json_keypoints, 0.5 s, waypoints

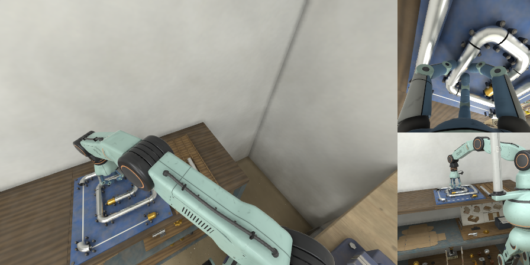R 562 364 838, 0 1 -100, -100 0 0, 22, tips 0 -24 146, 12 11 143, -12 11 143. Base. Camera 45 174 1528, 63 -32 -71, -45 -89 0
{"arm": {"points": [562.8, 363.2, 958.5, 583.4, 364.0, 838.4, 541.6, 363.9, 838.5], "thumb": [0.0, -23.9, 146.2], "index": [12.3, 11.1, 143.0], "middle": [-11.8, 11.2, 143.1]}, "base": [0.0, 0.0, 0.000]}

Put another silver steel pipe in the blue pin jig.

{"arm": {"points": [562.9, 363.4, 951.8, 583.0, 364.0, 831.8, 542.2, 363.9, 831.9], "thumb": [0.0, -22.8, 145.1], "index": [18.2, 11.3, 145.0], "middle": [-18.8, 11.3, 145.2]}, "base": [0.0, 0.3, 0.000]}
